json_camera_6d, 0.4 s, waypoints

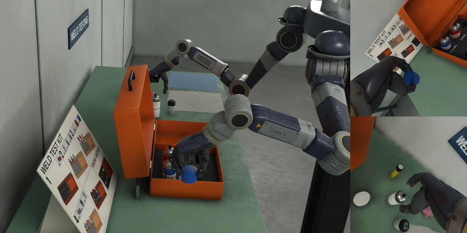R -87 -118 2007, -7 91 40, -99 -10 5, 66, tips 15 6 125, 23 87 125, 6 87 125, -10 40 66, -22 39 59. L 39 150 1226, -7 91 40, 94 20 -29, 37, tips 15 -20 124, 24 -72 126, 7 -72 125, -10 -43 56, -22 -42 51. Base. Camera 837, 7 -91 -40
{"right": {"position": [-0.087, -0.118, 2.007], "rotation": [-0.081, 0.398, -0.914, -0.994, -0.096, 0.047], "gripper": 0.066, "thumb": [0.015, 0.006, 0.125], "index": [0.023, 0.087, 0.125], "middle": [0.006, 0.087, 0.125], "ring": [-0.010, 0.040, 0.066], "little": [-0.022, 0.039, 0.059]}, "left": {"position": [0.039, 0.150, 1.226], "rotation": [0.341, -0.353, 0.871, 0.937, 0.197, -0.287], "gripper": 0.037, "thumb": [0.015, -0.020, 0.124], "index": [0.024, -0.072, 0.126], "middle": [0.007, -0.072, 0.125], "ring": [-0.010, -0.043, 0.056], "little": [-0.022, -0.042, 0.051]}, "base": [0.000, 0.000, 0.000]}

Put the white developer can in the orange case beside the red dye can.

{"right": {"position": [-0.089, -0.100, 2.015], "rotation": [-0.081, 0.398, -0.914, -0.994, -0.095, 0.047], "gripper": 0.054, "thumb": [0.015, 0.013, 0.125], "index": [0.023, 0.084, 0.125], "middle": [0.006, 0.083, 0.125], "ring": [-0.010, 0.040, 0.065], "little": [-0.021, 0.039, 0.059]}, "left": {"position": [0.040, 0.151, 1.226], "rotation": [0.335, -0.355, 0.873, 0.940, 0.195, -0.282], "gripper": 0.021, "thumb": [0.015, -0.034, 0.122], "index": [0.023, -0.065, 0.124], "middle": [0.006, -0.065, 0.124], "ring": [-0.011, -0.042, 0.056], "little": [-0.022, -0.042, 0.051]}, "base": [0.000, 0.000, 0.000]}
